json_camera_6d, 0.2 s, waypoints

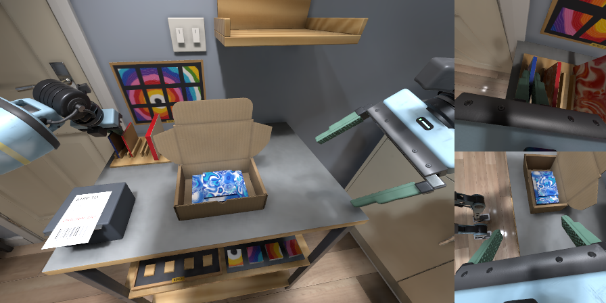R 193 25 277, -62 50 60, -17 -83 52, 110. L -385 -69 569, -9 22 97, 99 -8 11, 7. Base. Camera 1193, 0 -77 -64
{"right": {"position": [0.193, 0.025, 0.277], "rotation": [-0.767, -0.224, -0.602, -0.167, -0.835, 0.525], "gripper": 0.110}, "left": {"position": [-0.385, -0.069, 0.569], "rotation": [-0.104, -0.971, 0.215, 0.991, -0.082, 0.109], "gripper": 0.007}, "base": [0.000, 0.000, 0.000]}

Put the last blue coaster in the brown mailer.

{"right": {"position": [0.193, 0.025, 0.277], "rotation": [-0.767, -0.227, -0.600, -0.165, -0.834, 0.526], "gripper": 0.110}, "left": {"position": [-0.385, -0.077, 0.562], "rotation": [-0.105, -0.971, 0.215, 0.991, -0.083, 0.109], "gripper": 0.004}, "base": [0.000, 0.000, 0.000]}
